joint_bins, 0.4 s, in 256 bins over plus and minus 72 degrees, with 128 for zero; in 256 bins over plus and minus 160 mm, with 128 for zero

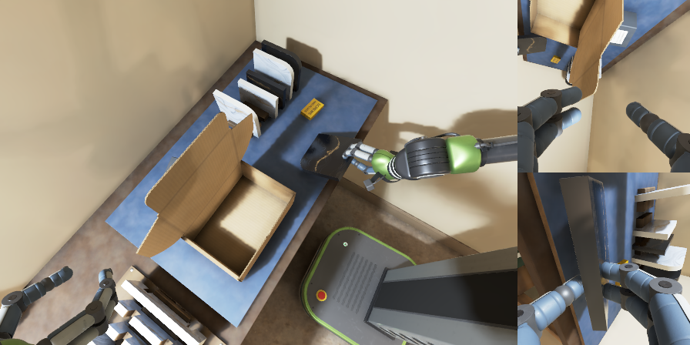R joints -31 -33 107 -16 -67 46, 345 -189 101, 80 -20 -57, 57 -2 82, 11, tips 0 -23 144, 12 5 145, -12 4 145. L joints 37 18 105 49 -82 -164, 579 363 419, 30 -72 -63, 93 38 1, 43, tips 0 31 145, 12 -30 147, -12 -30 147. Torso joints 829. Base. Camera 358 244 795, 24 -33 -91, -85 -52 -4

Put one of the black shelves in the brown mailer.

136 132 133 135 112 114 0 128 128 128 128 128 128 128 128 128 128 128 128 128 128 128 89 128 128 128 128 128 128 128 128 128 128 128 128 128
